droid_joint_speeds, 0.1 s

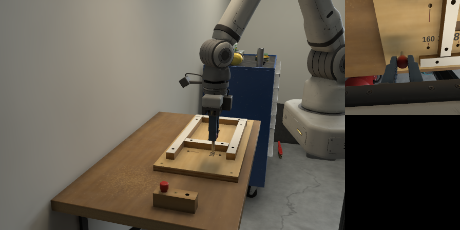R joints -31 27 119 0 33 46, 448 234 108, 0 0 -100, -26 -97 0, 19. Torso joints 592. Base. Camera 520 1109 439, 5 -95 -30, -100 -5 0

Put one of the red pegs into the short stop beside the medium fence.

[0.37, -0.25, 0.51, 0.00, -0.26, -0.37, 0.98, 0.000, 0.000, 0.000, 0.00]
